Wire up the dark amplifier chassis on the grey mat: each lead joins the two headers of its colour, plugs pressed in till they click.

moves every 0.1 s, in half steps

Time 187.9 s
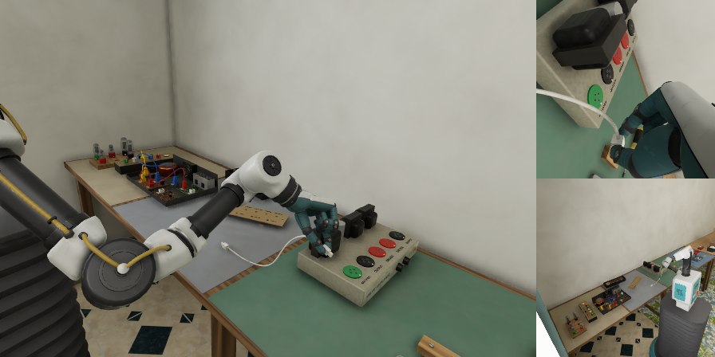C522 R535600391537582457576500565000t516536624i517557626m507545563r490542556l478541551e446587344

R443466590529510524500
R440478595531510524500
R439488593531512524500
R441500592533512523500
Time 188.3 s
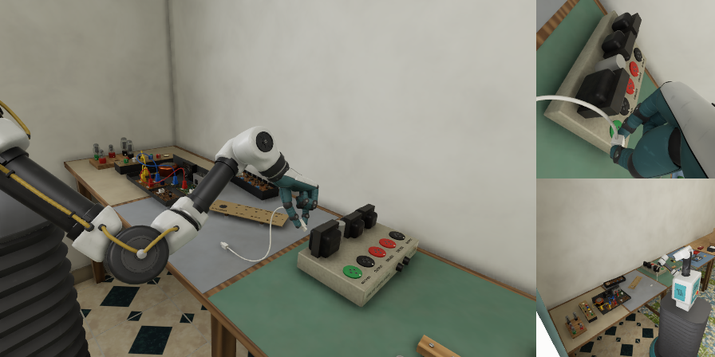C522 R523596409521594472580500559000t516536624i517557626m507545563r490542556l478541551e445590360

R441514590532512521500
R440522588532512521500
R440526588532510521500
R444532587531510519500
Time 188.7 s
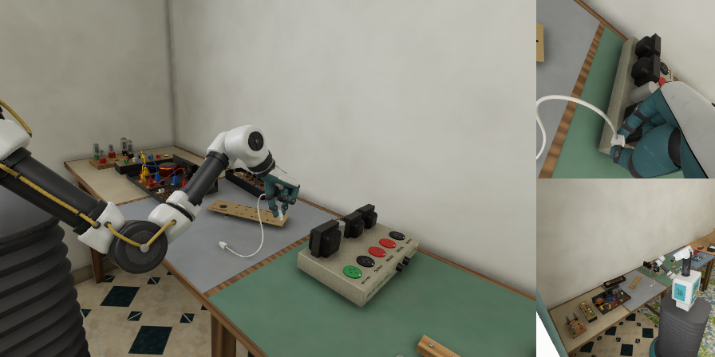C522 R511601427504600492585500553000t516536624i517557626m507545563r490542556l478541551e439593371

R443538585531510517500
R446542582531510517500
R448540575530510516500
R456536565525508513500
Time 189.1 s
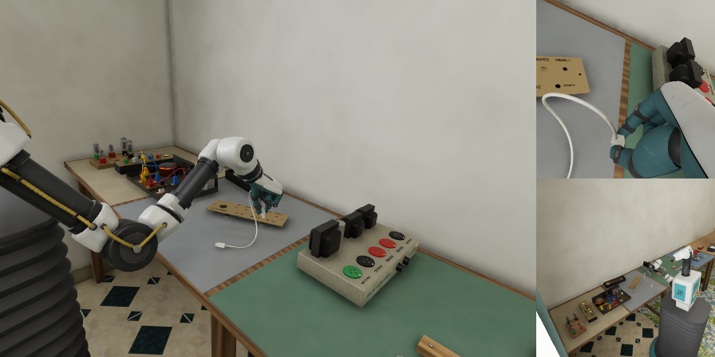C522 R500609444492599513588501547000t516536624i517557626m507545563r490542556l478541551e431598378

R462528552520506510500
R476516531513504506500
R489504512
R498496501502500499500
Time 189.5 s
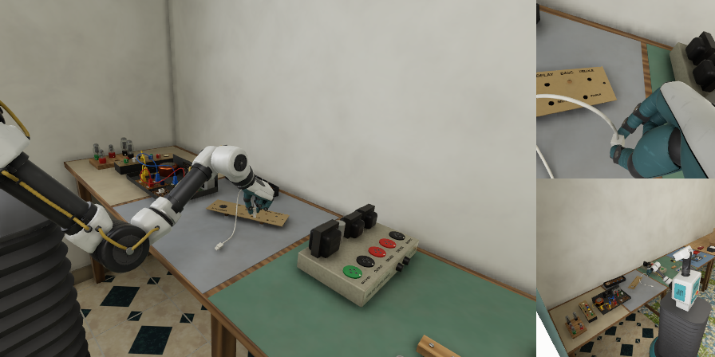C522 R495613452488597522590501544000t516536624i517557626m507545563r490542556l478541551e426600380

hold
R497496499t504516495r500501500l500501500
hold
hold
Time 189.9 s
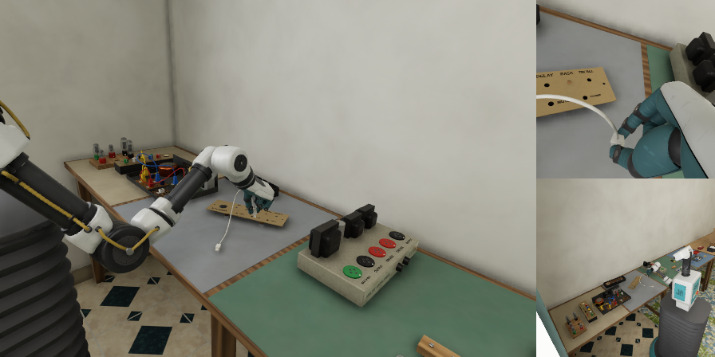C522 R495613452488597522590501544000t517536625i517557626m507545563r490543556l478542551e426600380

hold
B499502504
B496509516
B492520533
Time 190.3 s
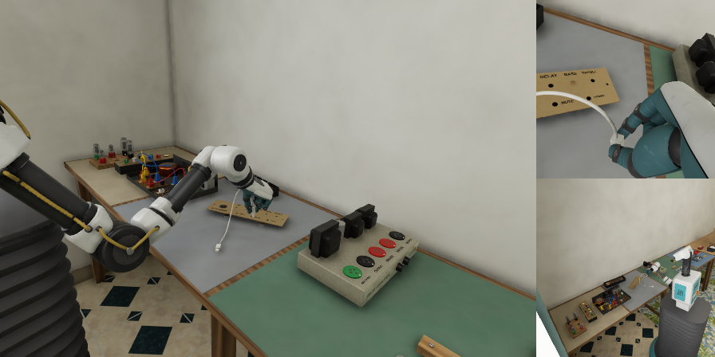C522 R494614454487597522589501546000t517536625i517557626m507545563r490543556l478542551e425600382

R490494503499500498500 B488530549
R489492504t501515495 B485537561
B483541568
B483541569
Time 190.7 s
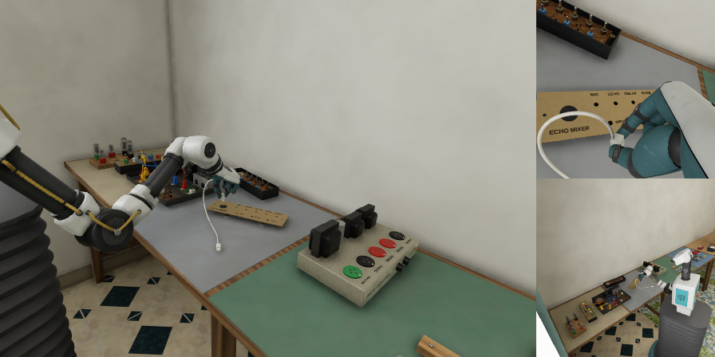C522 R462613481485597520580501560000t517536625i517557626m507545563r490543556l478542551e407601398

B484538564
B487532554
B491523539
B495512522
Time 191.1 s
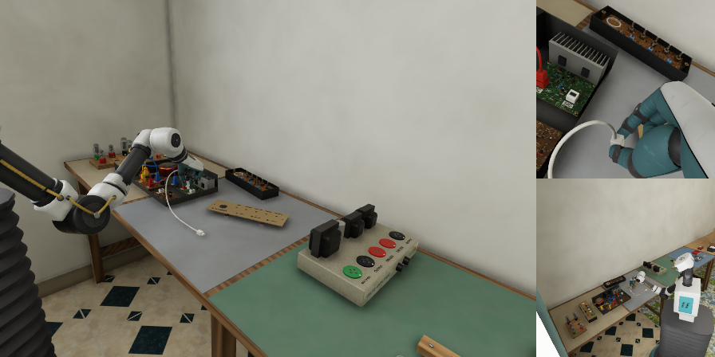C522 R430613502482597517569500572000t517536625i517557626m507545563r490543556l478542551e390600411

hold
hold
hold
hold
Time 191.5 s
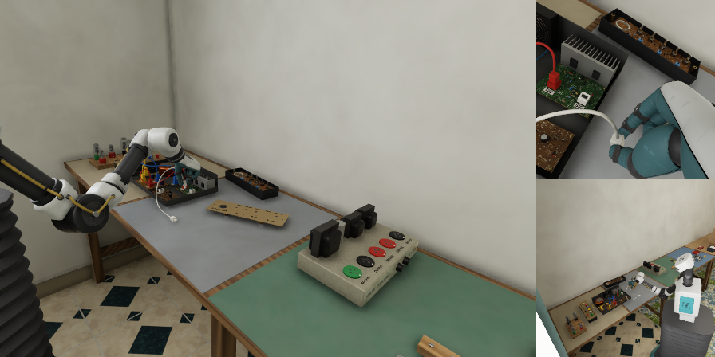C522 R429614503481597517569501573000t517536625i517557626m507545563r490543556l478542551e389600411

hold
hold
hold
hold
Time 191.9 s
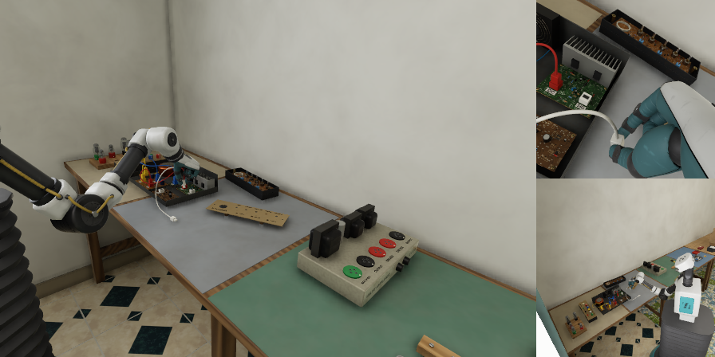C522 R428613503481597517569501573000t517536625i517557626m507545563r490543556l478542551e388601412

hold
hold
hold
R479492513506502506500
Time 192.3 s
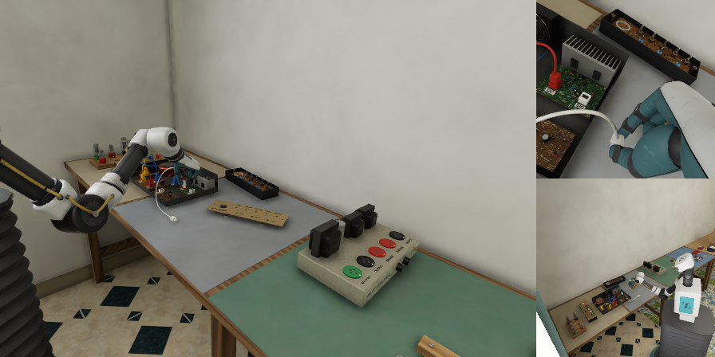C522 R428613503481597517569501573000t517536625i517557626m507545563r490543556l478542551e388601411

R459488528512506513500
R437484545521508519500
R423482556526510523500
R413482561529510526500
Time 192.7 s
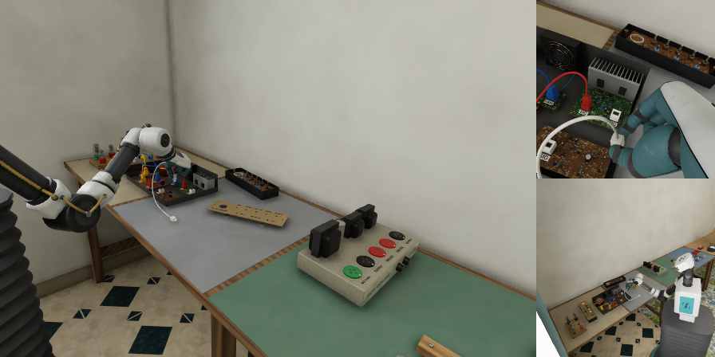C522 R415611513470590532573500569000t517536625i517557626m507545563r490543556l478542551e381602415

R414488561529512526500
R431514547523510520500
R452544532515506514500
R475556514
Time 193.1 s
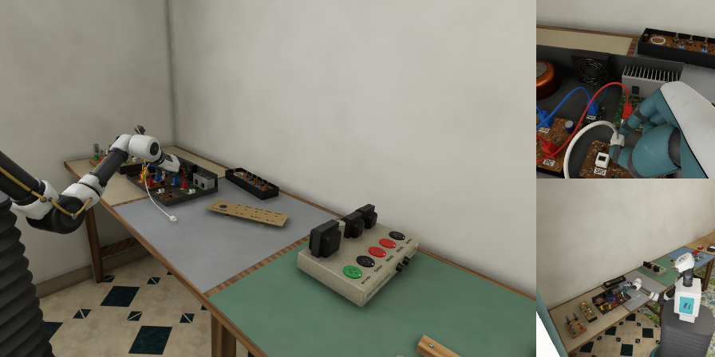C522 R402615522461580545576501565000t517536625i517557626m507545563r490543556l478542551e370604416

R491550505
R499530498502500499500
hold
Rt500515495
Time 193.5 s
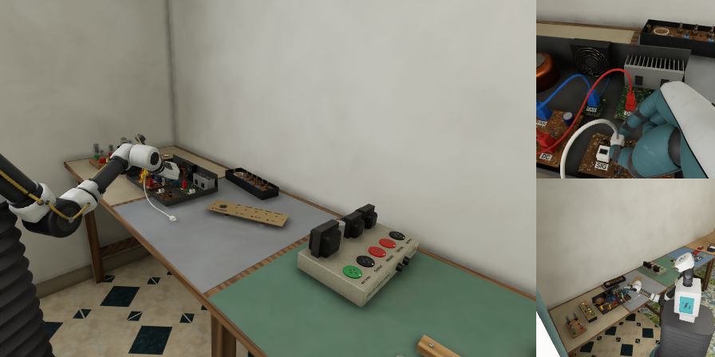C522 R402621522460580546576501565000t517536625i517557626m507545563r490543556l478542551e369605414

hold
hold
hold
hold
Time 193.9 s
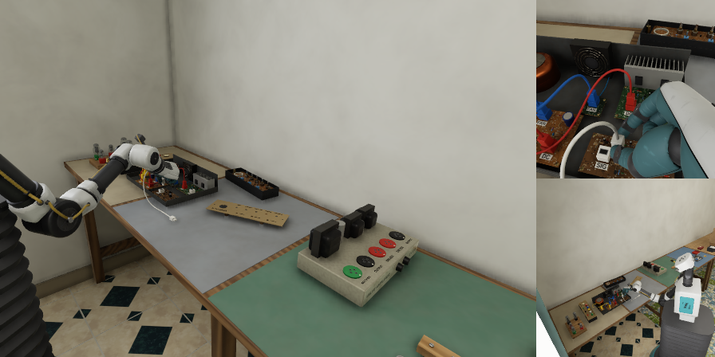C522 R402621522460580546576501565000t516536625i517557626m507545563r490543556l478542551e369605414

R492502507499498498500
R484508516499494498500
R478514524499490496500
R478516524501490496500
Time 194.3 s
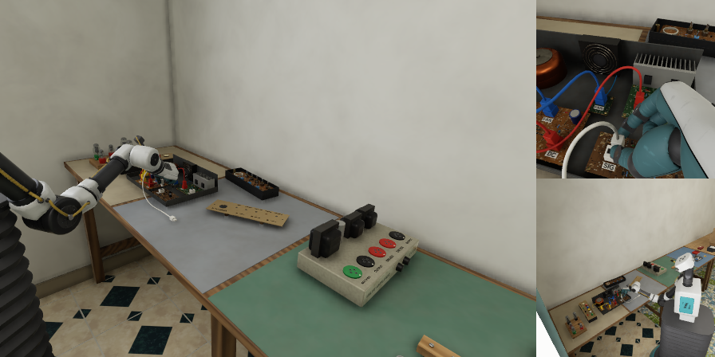C522 R400623526460581543573500568000t516536625i517557626m507545563r490543556l478542551e368604416

R484516516
R492516507499496498500t503515495
R496510501
R497506499
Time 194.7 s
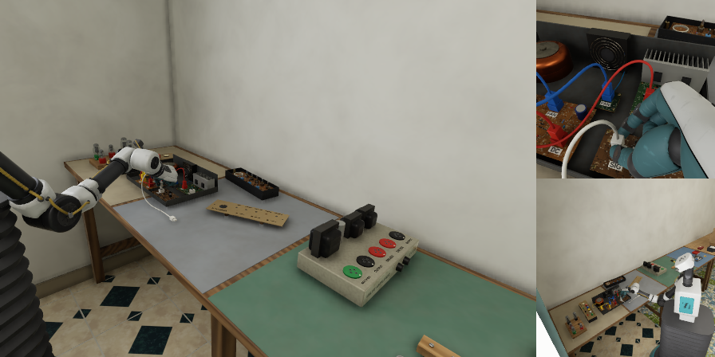C522 R398627527460581542571499570000t516536625i517557626m507545563r490543556l478542551e367603417

R497502499
R497502499
R497502499499500498500
R497504499498498494500
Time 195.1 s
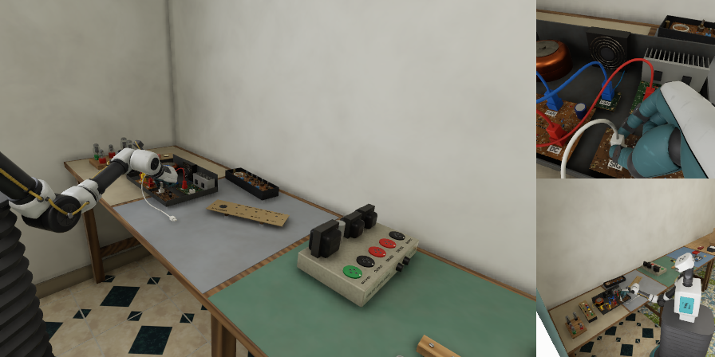C522 R398627527460581542571498570000t517536625i517557626m507545563r490543556l478542551e367603417

R496506499495496491500
R494506502493496490500
R494506502496498495500
R497504499501502502500
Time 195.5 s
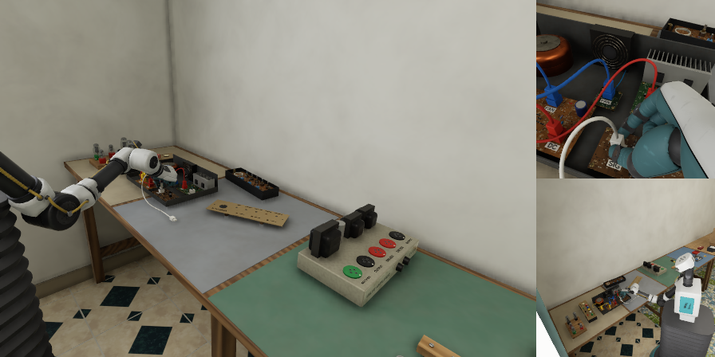C522 R398628528463584540570497572000t517536625i517557626m507545563r490543556l478542551e366603419

hold
hold
Rt500516495
hold
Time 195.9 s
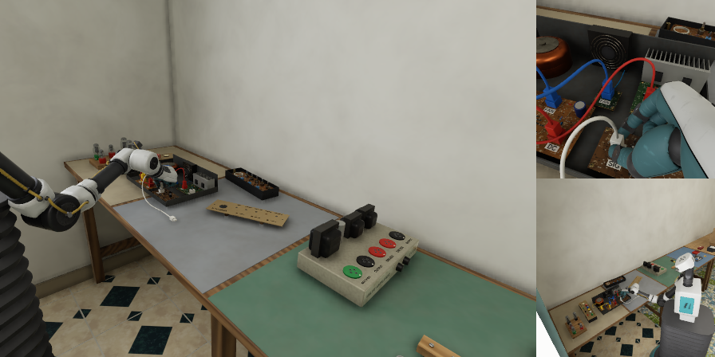C522 R398628527462583541571497571000t518536625i517557626m507545563r490543556l478542551e366603418

hold
R497504497501500502500t501526489i503476489m500500501r500500501l501499501
R497506497503500503500t503538480i506464480
R497506497505500503500t504540477i507462477
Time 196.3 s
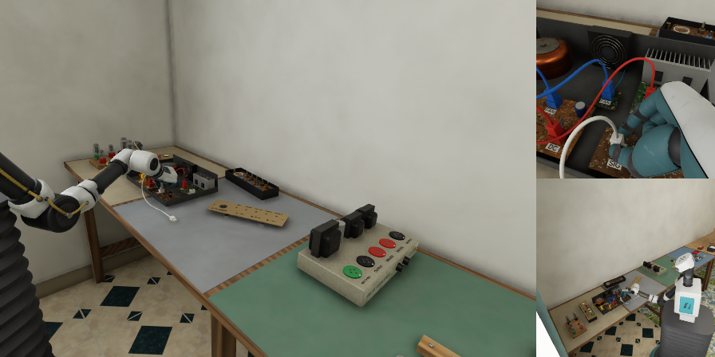C522 R398628527461582542571497571000t517537624i517557626m507545564r490543557l478541552e367603417

R497506497505500503500i507461476m500500499r500500499l500500499
R497508497504500501500
R496512495503500501500t504538478r500501499
R497514497503498501500
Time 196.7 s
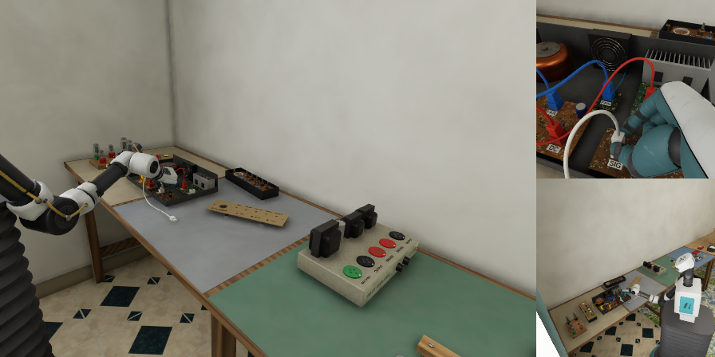C522 R398628527461580545571495571000t518539624i516559626m507545563r490543556l478541551e367604416

R497516497t503536479
R497520497
R495522497
R495524497t502535481i509459475
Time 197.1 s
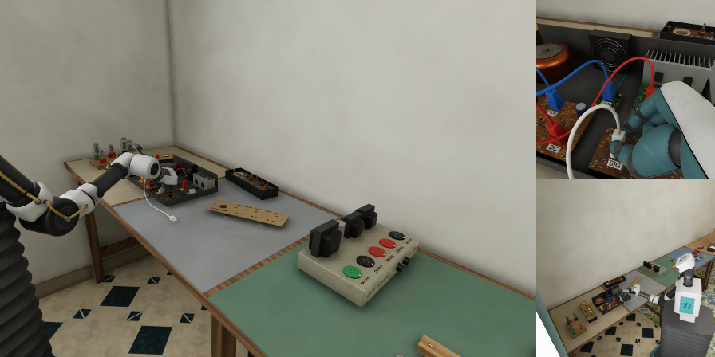C522 R398629527460579546570494571000t518540623i516559626m507545563r490543556l478541551e367605415

R495528497496498501500
R495530497
R495534497494498500500t502535480
R493536498
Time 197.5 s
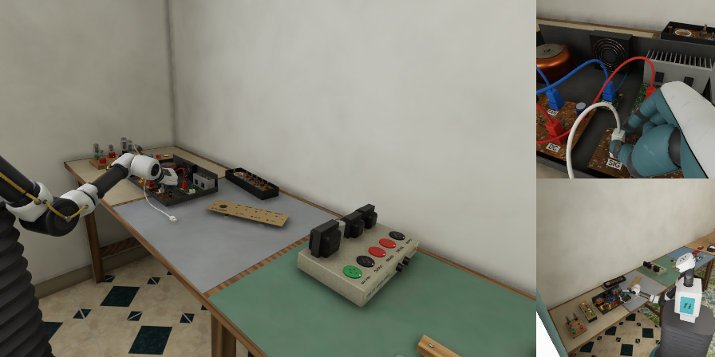C522 R398629527460579546569493572000t520540623i516559626m507545563r490543556l478541551e368605415

R493538498
R493538498
hold
hold
hold
